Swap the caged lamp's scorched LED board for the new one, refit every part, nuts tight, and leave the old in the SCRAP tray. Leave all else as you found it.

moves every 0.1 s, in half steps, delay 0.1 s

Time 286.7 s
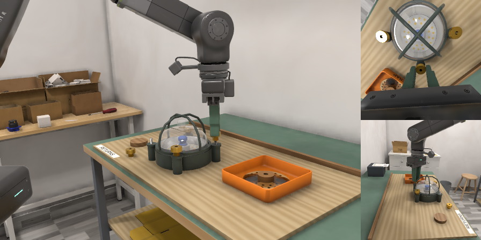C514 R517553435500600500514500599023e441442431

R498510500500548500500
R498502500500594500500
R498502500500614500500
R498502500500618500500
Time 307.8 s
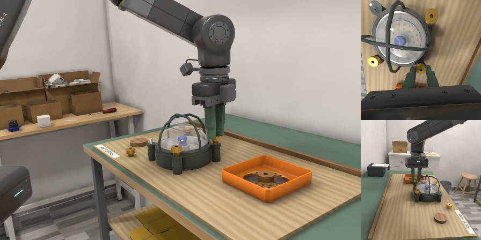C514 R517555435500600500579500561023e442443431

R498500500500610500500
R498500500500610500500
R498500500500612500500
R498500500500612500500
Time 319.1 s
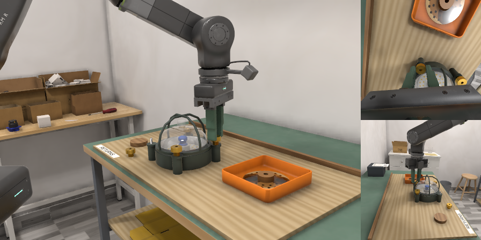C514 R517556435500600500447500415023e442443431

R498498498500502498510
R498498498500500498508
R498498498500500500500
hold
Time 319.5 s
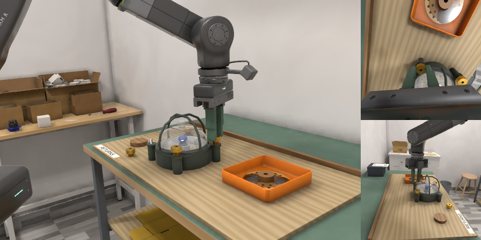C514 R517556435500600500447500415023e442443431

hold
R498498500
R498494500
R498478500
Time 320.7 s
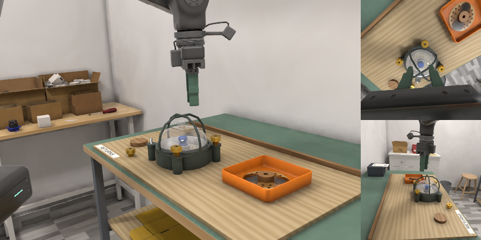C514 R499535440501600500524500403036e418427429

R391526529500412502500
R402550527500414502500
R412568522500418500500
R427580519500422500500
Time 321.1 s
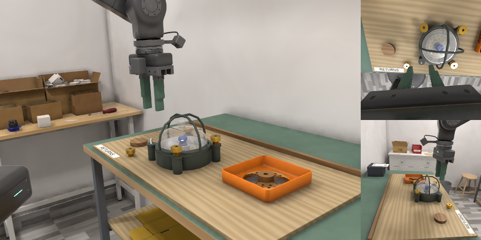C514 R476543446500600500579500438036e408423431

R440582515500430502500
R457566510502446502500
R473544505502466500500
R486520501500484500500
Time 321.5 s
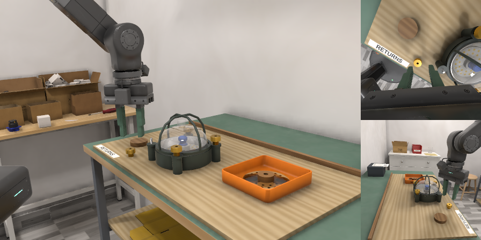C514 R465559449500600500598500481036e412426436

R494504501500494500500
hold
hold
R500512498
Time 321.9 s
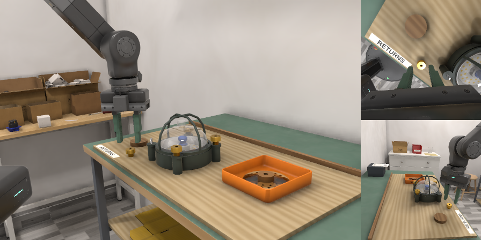C514 R464560450500600500599500485036e412426437

R500524498
R500526498
R500522498
R498512500
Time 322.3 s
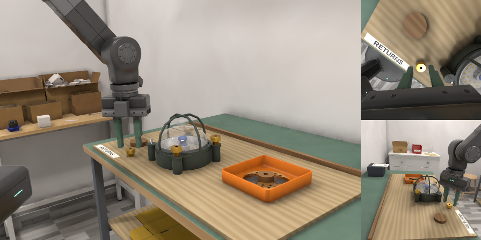C514 R464565450500600500599500485036e416429439

hold
hold
R498498498500500500464
hold
hold
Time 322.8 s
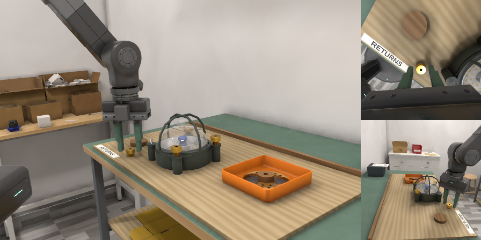C514 R464566450500600500599500485036e416429439

hold
hold
hold
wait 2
R505480497500474500500
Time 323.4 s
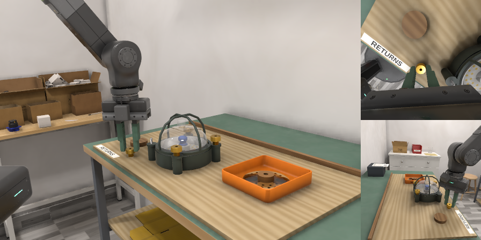C514 R464566450500600500599500485023e416429439

R509460494500444500500
R514454490500424498500
R518460489500412498500
R525462486500406500500
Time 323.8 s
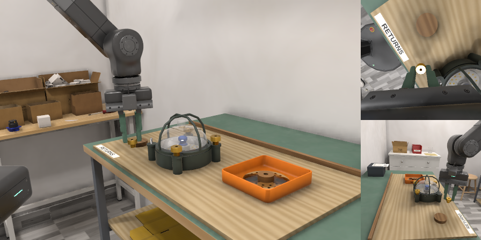C514 R467558448500600500593500538023e412426435

R530462483500404500500
R534464482500404500500
R534470480500404500500
R532478481500412500500
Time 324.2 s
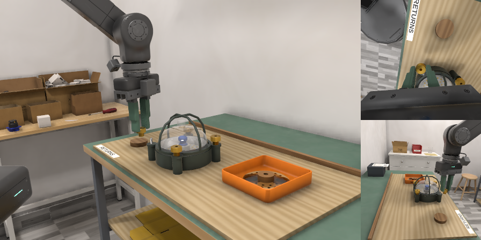C514 R474550444500600500544500590023e412425431

R528482483500426500500
R516490489500456498500
R505496497
R500498500
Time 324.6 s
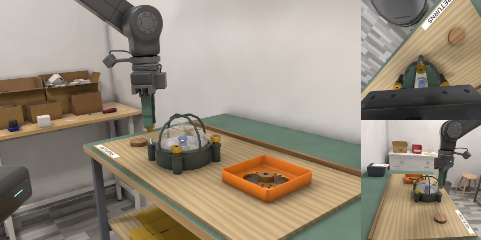C514 R478548442500600500511500599023e413425430

hold
R498498500500500500500
hold
R498506500
R500520498
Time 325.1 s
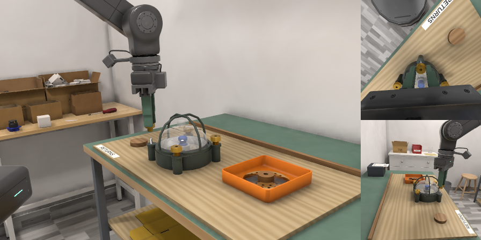C514 R479549442500600500511500599023e413425430

R500524498
R498520498
R498512500
hold
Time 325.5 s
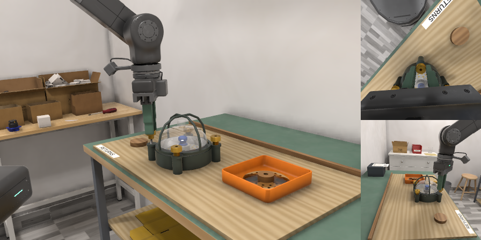C514 R479553442500600500511500599023e416427432

R498500498
hold
hold
R498506500
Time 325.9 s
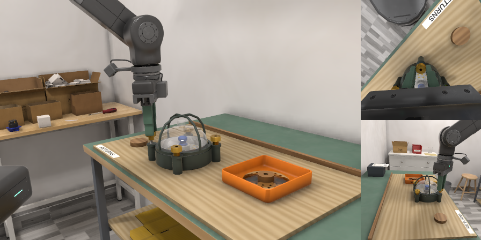C514 R479553442500600500511500599023e416427432

R498514500500508500500
R498510500500548500500
R498502500500592500500
R498502498500614500500
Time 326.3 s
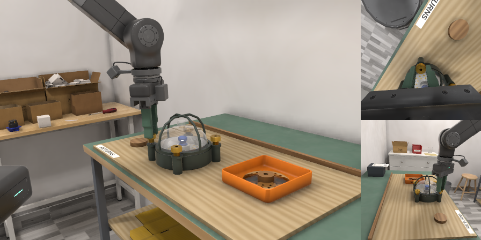C514 R479555442500600500535500594023e417427432

R498502500500618500500
R498502500500620500500
R498502500500620500500
R498502500500618500500
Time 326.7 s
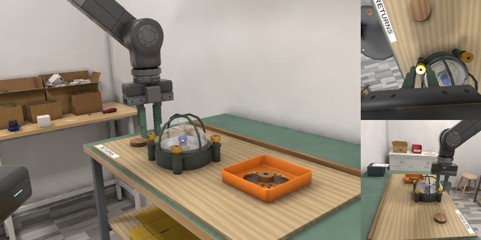C514 R479555442500600500595500532023e417427432

R498502500502618500500
R498502500502620500500
R498502500500620500500
R500502500500618500500
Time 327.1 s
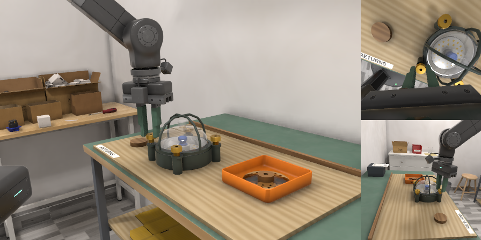C514 R478555442500600500578500438023e417427432

R500502500500618500500
R500502500500620500500
R500502500500620500500
R500502498500618500500
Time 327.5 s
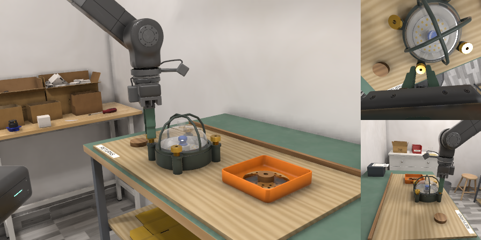C514 R478555442500600500512500401023e417428433

R500502498500610498500
R500498498500570498500
R500494498
R498492498500504500500
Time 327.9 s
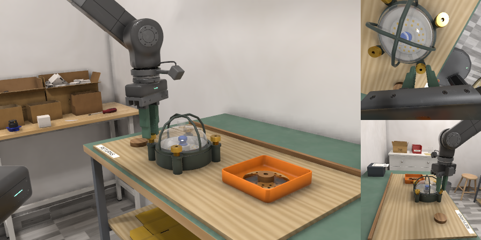C514 R478555442500600500450500413023e417428432

hold
hold
R500492500500500500510
R500492500500500500508
hold
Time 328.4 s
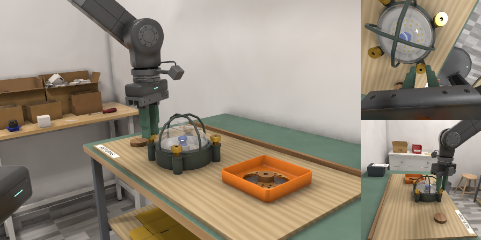C514 R479555442499600500450500413027e417427432

hold
R496500497500498500500
R498494498500462500500
R498488500500418500500
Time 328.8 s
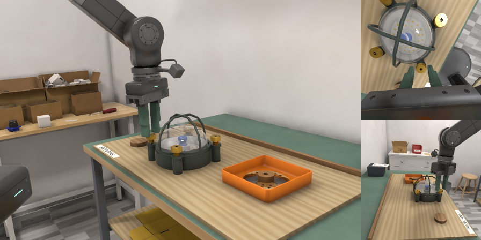C514 R479554442500600500454500411031e417427432

R498486500500396500500
R498488500500392500500
R498492498500390500500
R498498498500390500500
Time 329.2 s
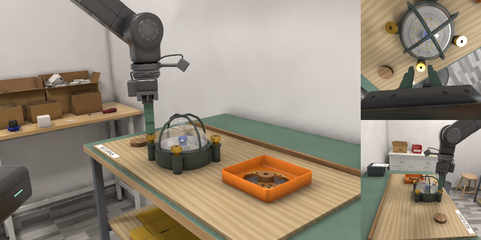C514 R479552442500600500529500404031e415426431

R498500500500390500500
R498500500500390500500
R498500500500390500500
R498500498500390500500
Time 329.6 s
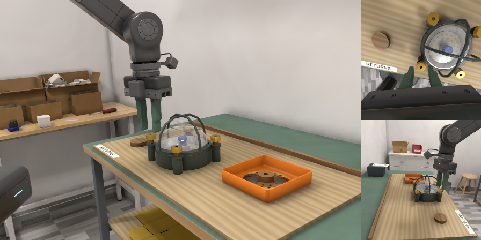C514 R478552442500600500585500448031e415426431

R498500498500390500500
R498498500500390500500
R500500500500390500500
R500500500500390500500
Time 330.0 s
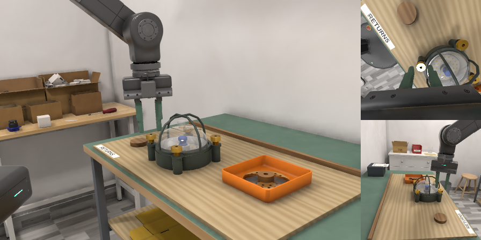C514 R478552442500600500596500528031e415426431

R498502498500390500500
R498506498500388500500
R498512500500388500500
R498516500500394500468
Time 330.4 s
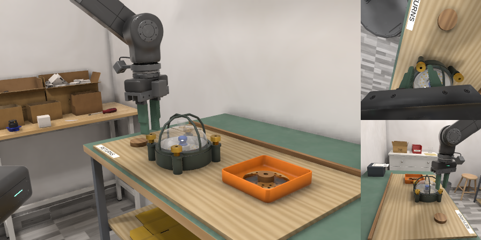C514 R479553442500600500543500590031e416427432

R498512500500428500500
R498504498502470500500
hold
hold
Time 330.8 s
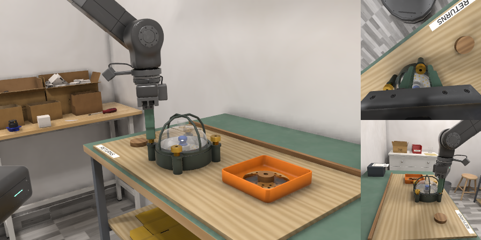C514 R479555442500600500491500600024e418428432

hold
R498498500500504500500
R498498500500538500500
R498498500500582500500
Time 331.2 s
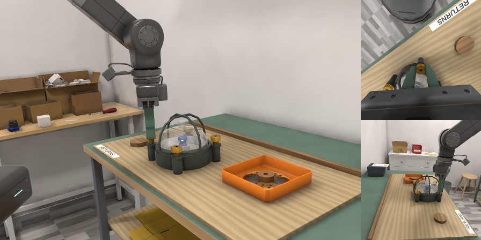C514 R479555442500600500495500600023e418428432

R498498500500604500500
R498498500500610500500
R498498498500610500500
R498498498500610500500
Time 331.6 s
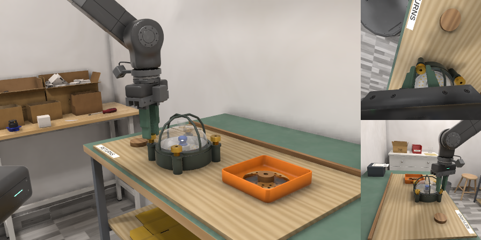C514 R479555442500600500567500574023e418428432

R498498500500610500500
R498498500500610500500
R498498500500612500500
R498498500500612500500
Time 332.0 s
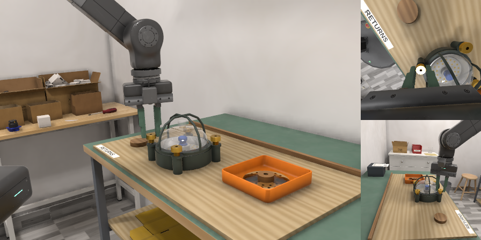C514 R479555442500600500600500501023e417428432

R498498500500610500500
R498498500500610500500
R498498498500610500500
R498498498500610500500
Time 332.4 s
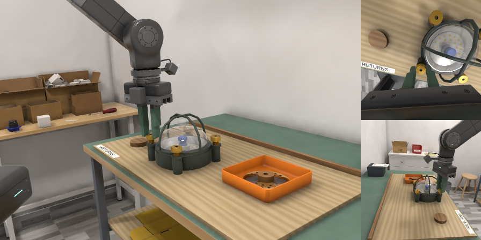C514 R479555442500600500568500426023e418428432

R498498500500610500500
R498498500500610500500
R498498500500610500500
R498498500500608500510
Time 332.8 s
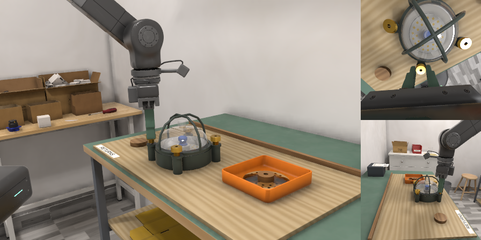C514 R479555442500600500491500400023e418428433

R498498500500574500508
R498498498500530500500
hold
hold
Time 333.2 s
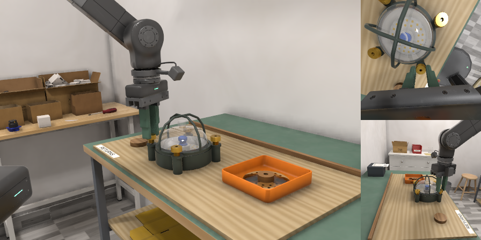C514 R479555442500600500450500414031e418428432

R498498500
hold
hold
R498492500500454500500
R498484500500408500500
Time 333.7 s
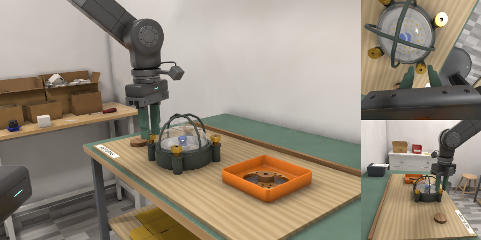C514 R478555442500600500454500411031e418428433

R498484498502390500500
R498488498500390500500
R498494500500390500500
R498496500500390500500
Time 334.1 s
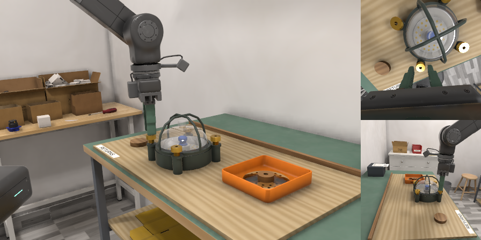C514 R478552442500600500533500406031e416427432

R500498498500390500500
R500498500500390500500
R498500500500390500500
R498500500500390500500
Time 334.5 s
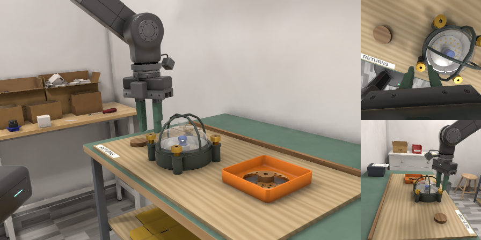C514 R479552442500600500596500471031e416427432

R498498498500390500500
R498498500500390500500
R498498500500390498500
R498500500500390500500
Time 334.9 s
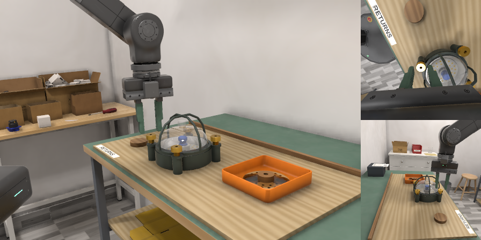C514 R479552442500600500586500551031e415426432

R498502498500390500500
R498508498500390500500
R498512498500390500500
R498514500500396500469
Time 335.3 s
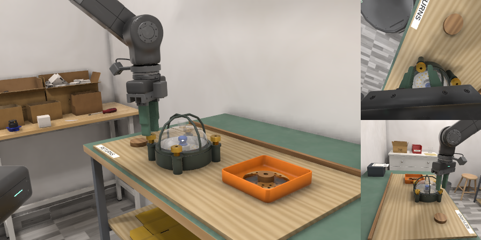C514 R478553442500600500530500595031e416427432

R498510500500436500500
R498502500500478500500
hold
hold
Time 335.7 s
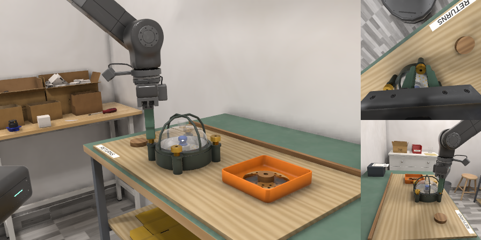C514 R479555442500600500491500600023e418428433

hold
R498498500502508500500
R498498500502546500500
R498498500500588500500
R498498500500606500500
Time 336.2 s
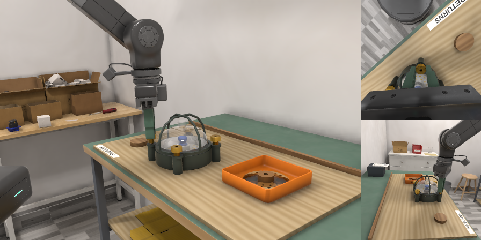C514 R479555442500600500506500600023e418428432

R498498500500608500500
R498498500500610500500
R498498500500610500500
R498498498500610500500
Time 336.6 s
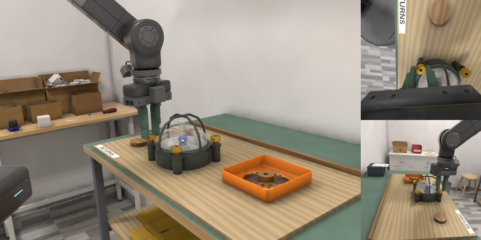C514 R478555442500600500583500556023e418428433

R498498498500610500500
R498498498500612500500
R498498498500612500500
R498498498500610500500
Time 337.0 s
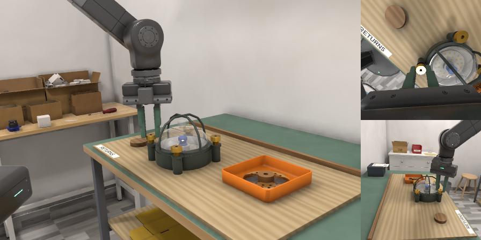C514 R479555442500600500597500476023e418428432

R498498498500610500500
R498498498500610500500
R498498498500610500500
R498498498500610500500
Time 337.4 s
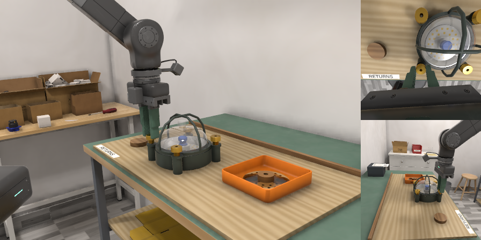C514 R479555442500600500548500412023e418428432

R498498498500610500500
R498498498500610500500
R498498500500604500510
R498498500500564500508
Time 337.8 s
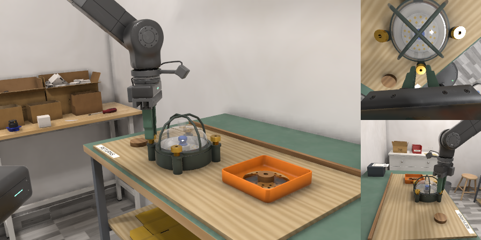C514 R479555442500600500467500405023e418428432

R498498500500522500500
hold
R498498498500500500500
hold
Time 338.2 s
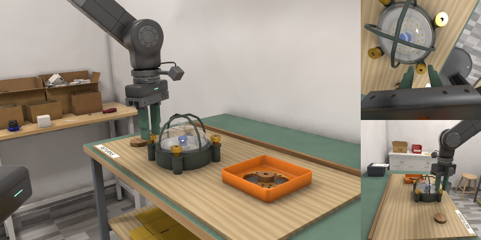C514 R479555442500600500450500413031e418428432

hold
hold
hold
R498500500
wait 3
R498490500500454500500
R498484500500408500500
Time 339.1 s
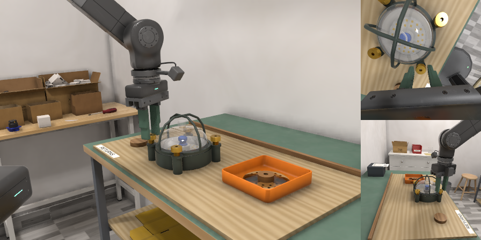C514 R479555442500600500454500411031e417427432

R498484500500392500500
R498488498500390500500
R498492498500388500500
R498496500500390500500
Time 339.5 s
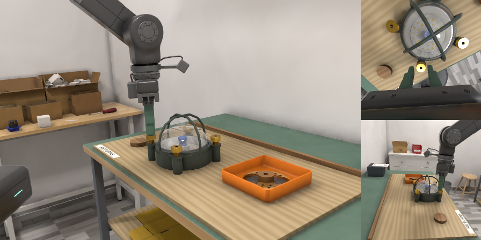C514 R478552442500600500533500406031e416426432

R500498500500390500500
R500500500500390500500
R498500498500390500500
R498498498500390498500
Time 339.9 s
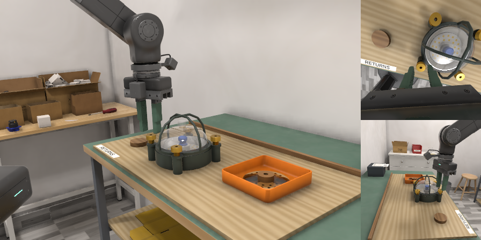C514 R479552442500600500592500461031e416427432

R498498500500390498500
R498498500500390500500
R498500500500390500500
R498500498500390500500
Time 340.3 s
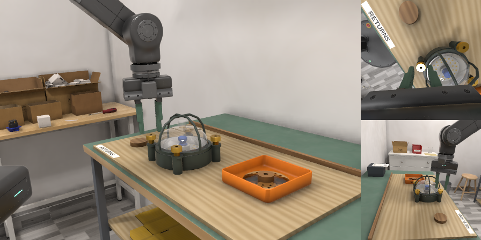C514 R479552442500600500591500542031e416427432

R498502498500390500500
R498506500500390500500
R498512500500390500500
R498514500500398500469
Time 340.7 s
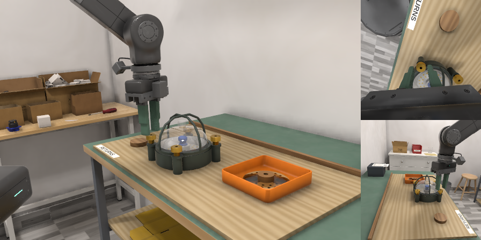C514 R479553442500600500540500592031e416427432

R498510500500436500500
R498502500500476498500
hold
R498498498
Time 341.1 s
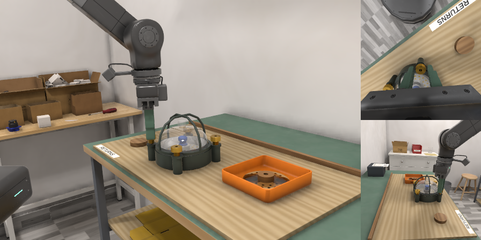C514 R478555442500600500491500600024e417428433

hold
R498498498500508500500
R498498498500548500500
R498498498500588500500
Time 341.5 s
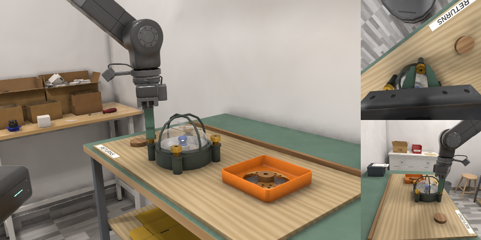C514 R478555442500600500498500600023e417428433

R498498498500606500500
R498498498500610500500
R498498498500610500500
R498498498502610500500
